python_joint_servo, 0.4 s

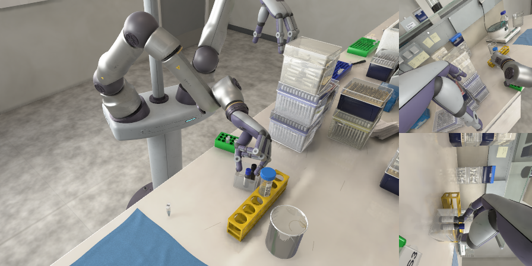R joints -30 49 107 -127 63 87, 648 -7 67, 56 -60 -57, 82 49 28, 12, tips 16 27 136, 25 75 138, 6 36 98, -11 30 88. L joints -33 -12 114 -43 54 49, 392 227 273, 9 -10 -99, -99 -7 -8, 106, tips 17 12 136, 28 -115 137, 6 -116 138, -18 -116 134. Camera 1067 -378 596, -70 38 -61, 47 88 1
right.servo_j([-0.528, 0.861, 1.869, -2.220, 1.098, 1.524])
right.gripper.move(0.012)
right.move_thumb(0.016, 0.027, 0.136)
right.move_index(0.025, 0.075, 0.138)
right.move_middle(0.006, 0.036, 0.098)
right.move_ring(-0.011, 0.030, 0.088)
left.servo_j([-0.572, -0.212, 1.997, -0.742, 0.949, 0.859])
left.gripper.move(0.106)
left.move_thumb(0.017, 0.012, 0.136)
left.move_index(0.028, -0.115, 0.137)
left.move_middle(0.006, -0.116, 0.138)
left.move_ring(-0.018, -0.116, 0.134)

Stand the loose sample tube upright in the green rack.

right.servo_j([-0.590, 0.833, 1.872, -2.146, 1.104, 1.484])
right.move_thumb(0.017, 0.027, 0.136)
right.move_index(0.025, 0.074, 0.139)
right.move_middle(0.005, 0.037, 0.098)
